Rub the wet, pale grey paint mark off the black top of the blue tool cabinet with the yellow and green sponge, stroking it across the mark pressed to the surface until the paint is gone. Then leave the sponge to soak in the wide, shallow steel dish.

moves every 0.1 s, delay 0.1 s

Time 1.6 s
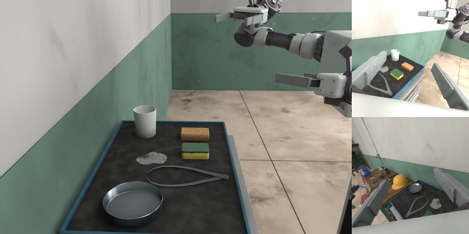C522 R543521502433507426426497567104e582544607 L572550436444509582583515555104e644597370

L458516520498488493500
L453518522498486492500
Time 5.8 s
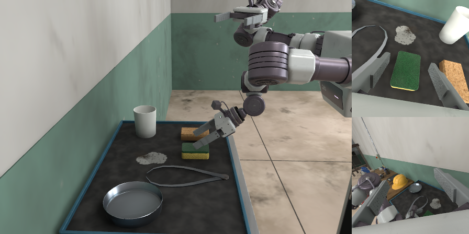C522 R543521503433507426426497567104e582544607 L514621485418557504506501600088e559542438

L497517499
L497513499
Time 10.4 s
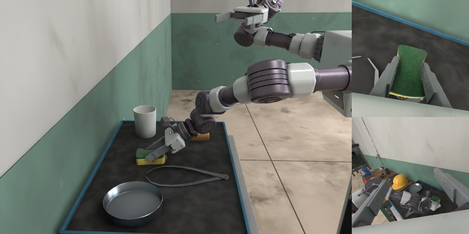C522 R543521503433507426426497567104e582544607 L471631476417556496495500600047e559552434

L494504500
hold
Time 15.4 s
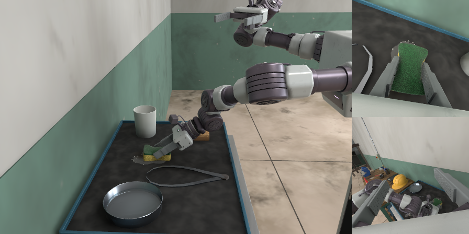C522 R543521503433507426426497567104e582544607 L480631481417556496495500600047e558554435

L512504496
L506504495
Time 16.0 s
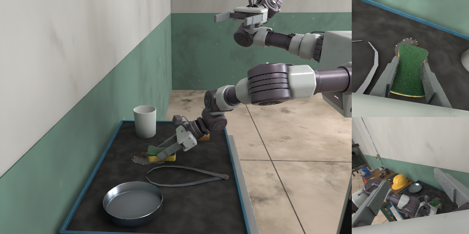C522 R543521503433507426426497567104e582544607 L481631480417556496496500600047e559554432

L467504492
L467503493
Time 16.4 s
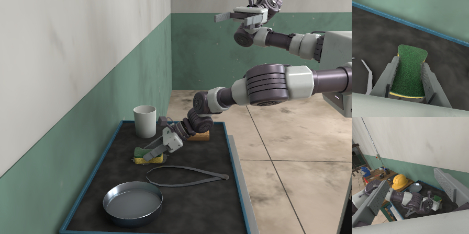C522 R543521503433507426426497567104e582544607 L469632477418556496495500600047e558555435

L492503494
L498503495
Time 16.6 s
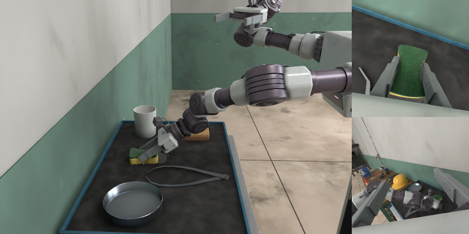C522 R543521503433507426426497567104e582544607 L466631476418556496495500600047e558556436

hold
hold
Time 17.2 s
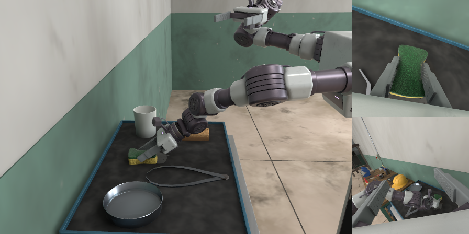C522 R543521503433507426426497567104e582544607 L465631476417556496496500600047e558556436

L506504497
L513504497
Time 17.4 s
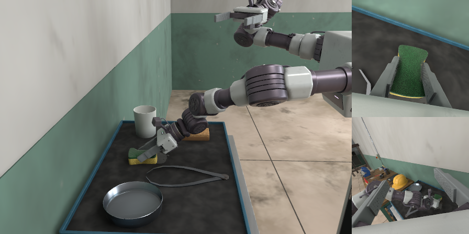C522 R543521503433507426426497567104e582544607 L465631476417556496496500600047e558556436

L523504497e501496493
L532504498
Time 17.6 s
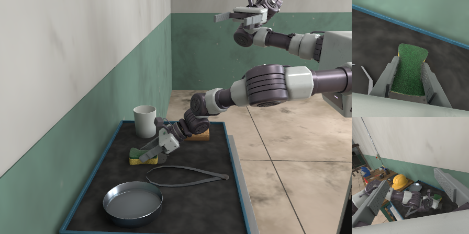C522 R542521503433507426426497567104e582544607 L468631476417556496495500600047e558555435

L537504500
L537504501
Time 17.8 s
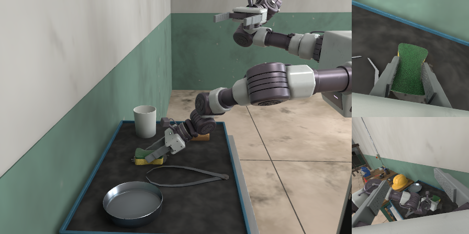C522 R542521503433507426426497567104e582544607 L474631476417556496495500600047e559553432

L531504501
L522504500
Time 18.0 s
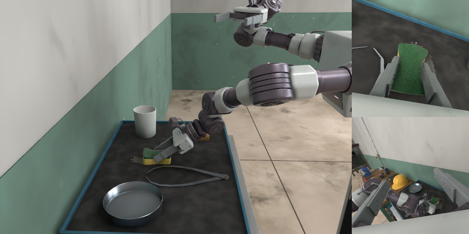C522 R543521503433507426426497567104e582544607 L480631476417556496495500600047e559553430

L512504500
L506504500
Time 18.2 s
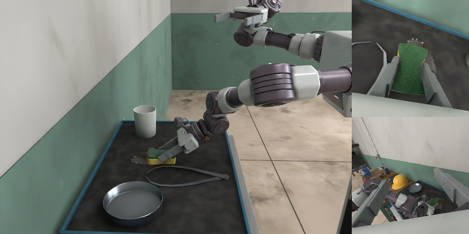C522 R543521503433507426426497567104e582544607 L483631476417556496495500600047e560553428

L499504500
L493504499
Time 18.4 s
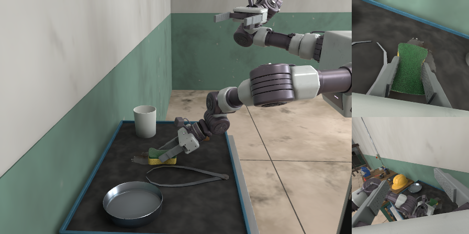C522 R543521503433507426426497567104e582544607 L483631476417556496495500600047e560553428

L483504500
L473503500
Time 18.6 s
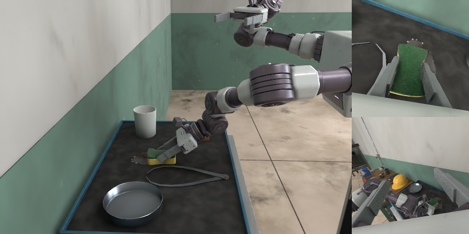C522 R543521503433507426426497567104e582544607 L481632476417556496495500600047e559553429

L467504501
L466504502
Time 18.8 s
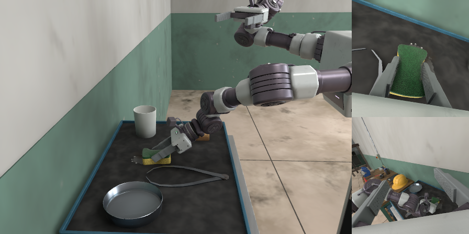C522 R543521503433507426426497567104e582544607 L475631476417556496495500600047e559554431

L474504504
L482503505
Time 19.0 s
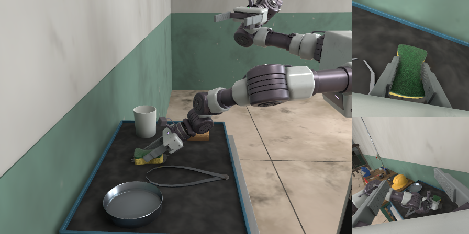C522 R543521503433507426426497567104e582544607 L469632477418556496495500600047e559555434

L491503506
L497503507
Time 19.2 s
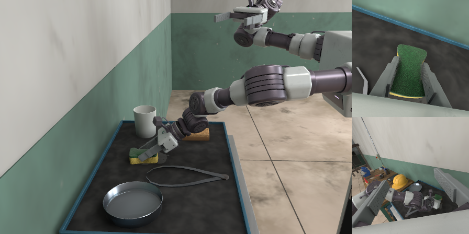C522 R543521503433507426426497567104e582544607 L465632478418556496495501600047e558556437

L505504508
L513504509e500500506
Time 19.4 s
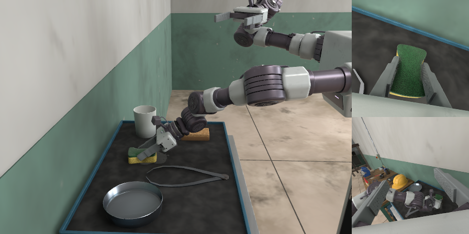C522 R543521503433507426426497567104e582544607 L465631479417556496495501600047e558557439

L524504511
L533504512
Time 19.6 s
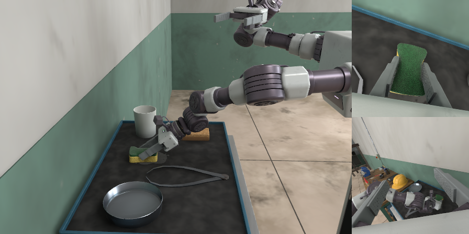C522 R542521503433507426426497567104e582544607 L467632480417556496495500600047e558556439

L539503511
L539503509
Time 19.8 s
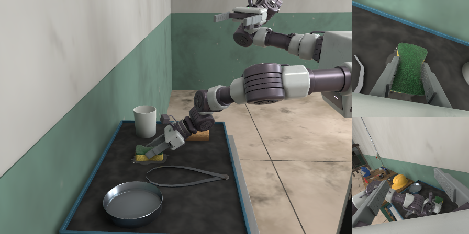C522 R542521503433507426426497567104e582544607 L473632483417556496495500600047e558555438

L532504507
L523504506
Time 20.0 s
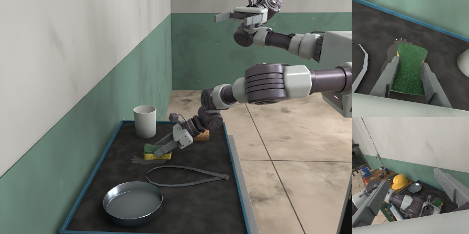C522 R543521503433507426426497567104e582544607 L480631484417556496495500600047e558555437

L514504504
L507504503
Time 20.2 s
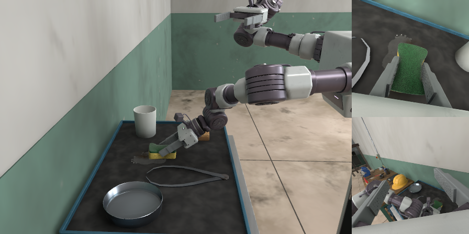C522 R543521503433507426426497567104e582544607 L483631485417556496495500600047e558555437

L499504502
L492504501
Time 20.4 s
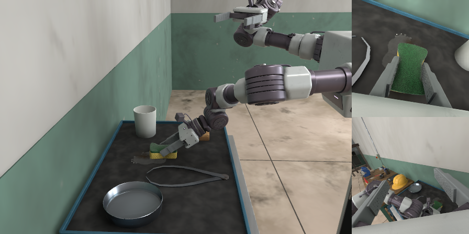C522 R543521503433507426426497567104e582544607 L484632485417556496495500600047e558555437

L481503500
L470503499
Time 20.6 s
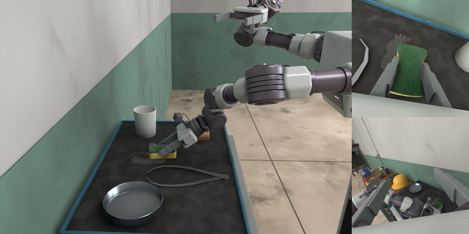C522 R543521503433507426426497567104e582544607 L482632486417556496495500600047e558556437

L463504497
L463504497e498505519
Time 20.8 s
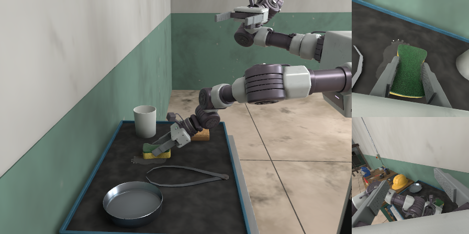C522 R543521503433507426426497567104e582544607 L475632486417556496495501600047e558556439

L471503497
L480503498
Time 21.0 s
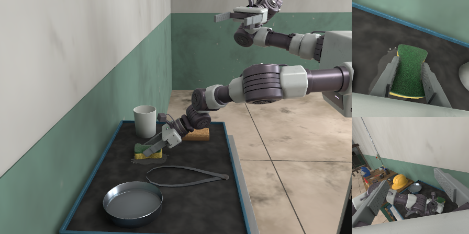C522 R543521503433507426426497567104e582544607 L467632485418556496495500600047e558557443

L490504497
L497503497
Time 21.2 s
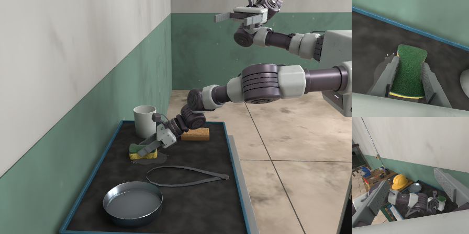C522 R543521503433507426426497567104e582544607 L464632485418556496495500600047e558557445

L506503496
L514503495
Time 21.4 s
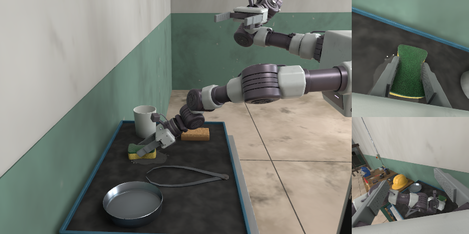C522 R543521503433507426426497567104e582544607 L464632485417556496495500600047e558557445

L525504494
L537504493
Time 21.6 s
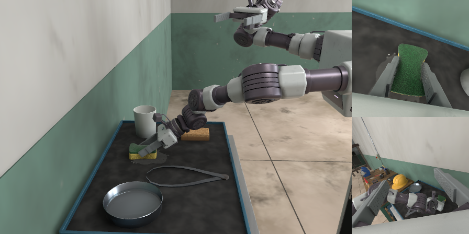C522 R542521503433507426426497567104e582544607 L466631484417556496495500600047e558557444

L544504493
L544504493
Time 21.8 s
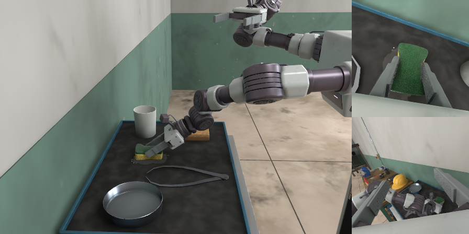C522 R542521503433507426426497567104e582544607 L473632483417556496495500600047e558555439

L535504493
L525504493
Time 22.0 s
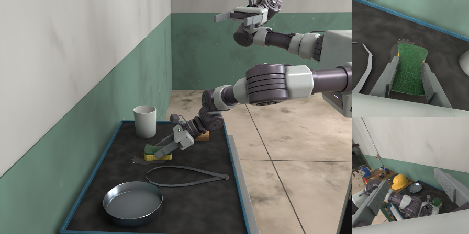C522 R543521503433507426426497567104e582544607 L481631482417556496495500600047e558555435

L515504493
L508504491
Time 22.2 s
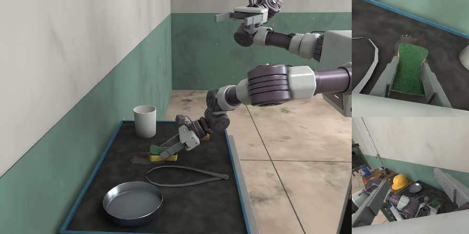C522 R543521503433507426426497567104e582544607 L485631481417556496495500600047e559554432

L499504490
L490504489
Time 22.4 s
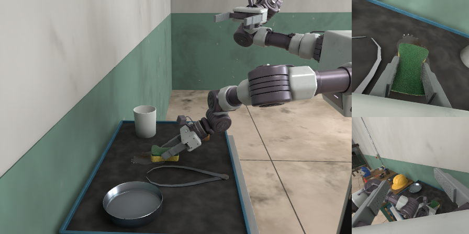C522 R543521503433507426426497567104e582544607 L485632480417556496496500600047e559554431

L477503488e500499505
L469502489e498501508
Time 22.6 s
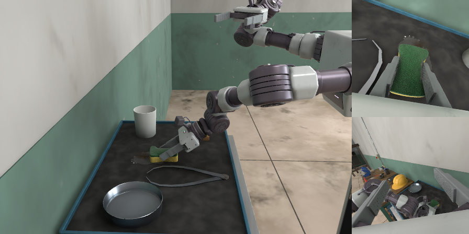C522 R543521503433507426426497567104e582544607 L483632478417556496496500600047e559554430

L475496492e499498507
L489488495e500492502
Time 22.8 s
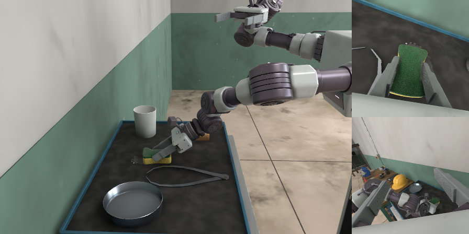C522 R543521503433507426426497567104e582544607 L476631476417556496495500600047e559554431

L499475496
L502464494
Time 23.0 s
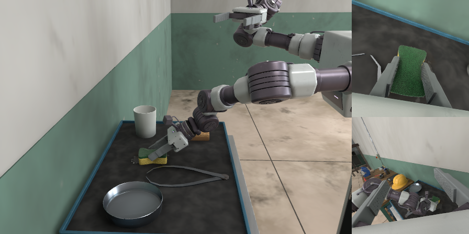C522 R542521503433507426426497567104e582544607 L474629475418557496495500600047e559552431

L502458488
L500457479
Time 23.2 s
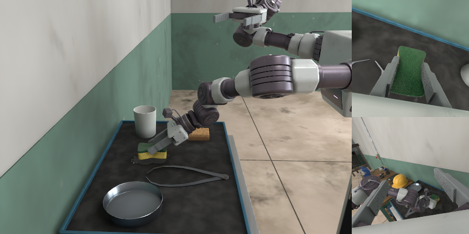C522 R542521503433507426426497567104e582544607 L474621474418557496496500600047e559548429

L498464473
L497474471
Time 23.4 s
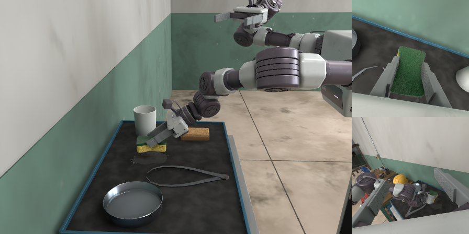C522 R543521503433507426426497567104e582543607 L474613470418557496496500600047e561543425

L497483475
L499489482
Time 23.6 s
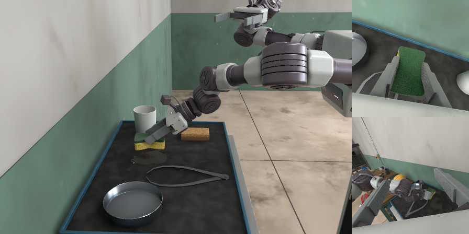C522 R543521503433507426426497567104e582544607 L473608464418557496495500600047e563539420

L501494491
hold
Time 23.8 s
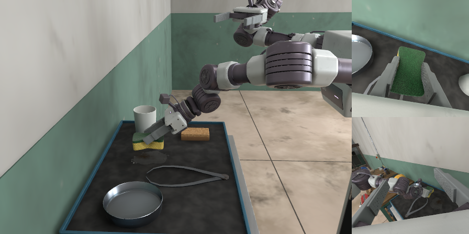C522 R542521503433507426426497567104e582544607 L473607461418557496495500600047e564538417

hold
hold
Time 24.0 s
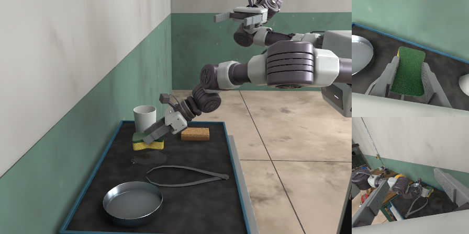C522 R543521503433507426426497567104e582544607 L473606461418557496496500600047e565538416

hold
hold
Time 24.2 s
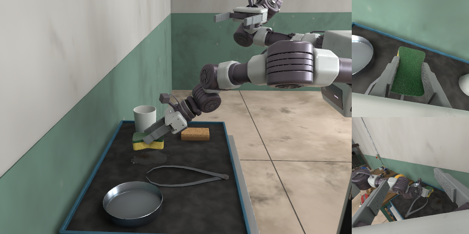C522 R543521503433507426426497567104e582544607 L473606461418557496495500600047e565538416

hold
L501499500
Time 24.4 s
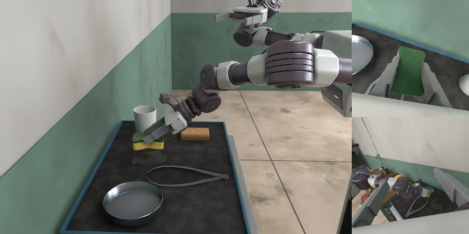C522 R542521503433507426426497567104e582544607 L473607461418557496495500600047e565538417

L500499500
hold
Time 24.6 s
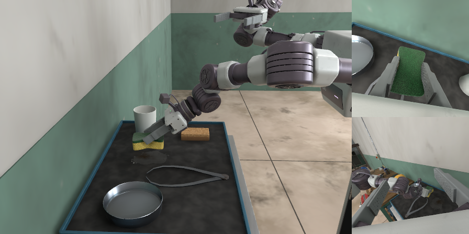C522 R543521503433507426426497567104e582544607 L473607461418557496495500600047e565538417

hold
hold
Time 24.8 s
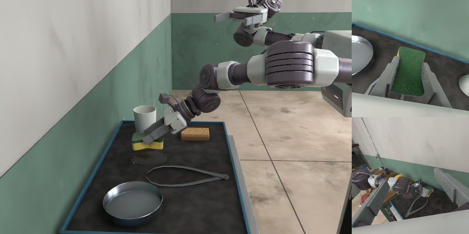C522 R543521503433507426426497567104e582544607 L473607461418557496495500600047e564538417

L497505504
L491511510
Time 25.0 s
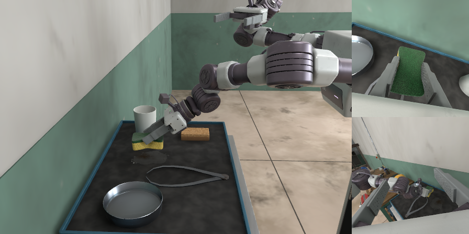C522 R543521503433507426426497567104e582544607 L473607461418557496495500600047e564538417

L483521518
L477527524
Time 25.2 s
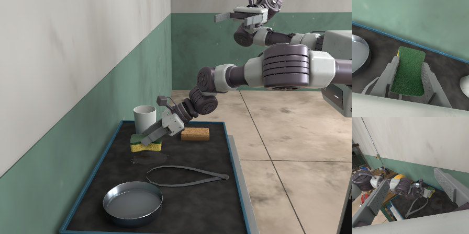C522 R543521503433507426426497567104e582544607 L470610463418557496495500600047e563540419

L477535525e486529542
L480538522
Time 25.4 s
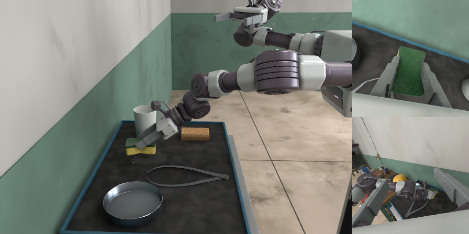C522 R542521503433507426426497567104e582544607 L465616468418557496495500600047e561544426

L488533514
L494527508
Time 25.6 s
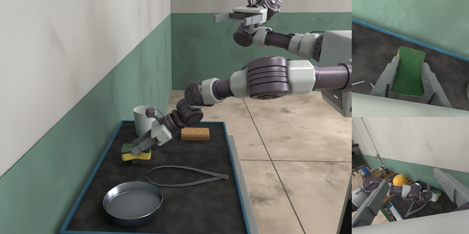C522 R542521503433507426426497567104e582544607 L461624473418557496495501600047e559550433

L498520503
L502516501
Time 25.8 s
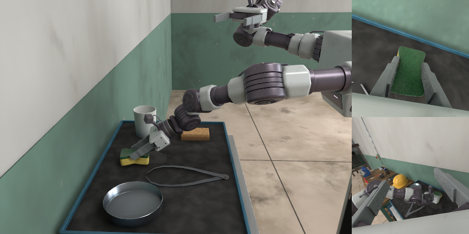C522 R542521503433507426426497567104e582543607 L459629474418557496495501600047e558555437

L511510500
L520507501
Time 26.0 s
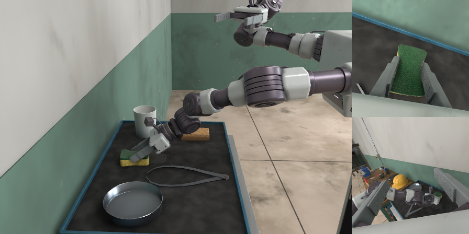C522 R543521503433507426426497567104e582543607 L460631474417556496495500600047e558557438

L521505501
L517504500
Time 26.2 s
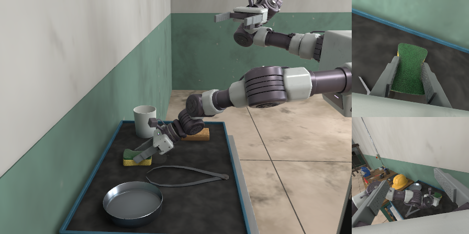C522 R543521503433507426426497567104e582544607 L463631474417556496495500600047e558557436

L511504499
hold
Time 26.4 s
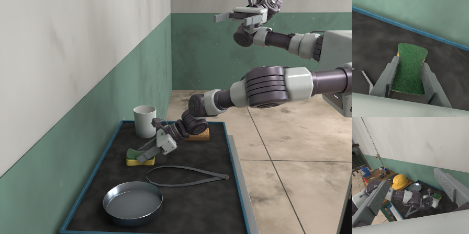C522 R542521503433507426426497567104e582544607 L465631475417556496495500600047e558556435

L501504499
L495504499
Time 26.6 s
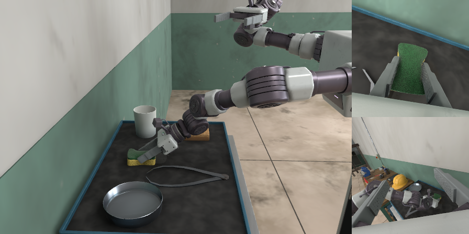C522 R543521503433507426426497567104e582544607 L466631475417556496495500600047e559556434

L487503498
L480503498
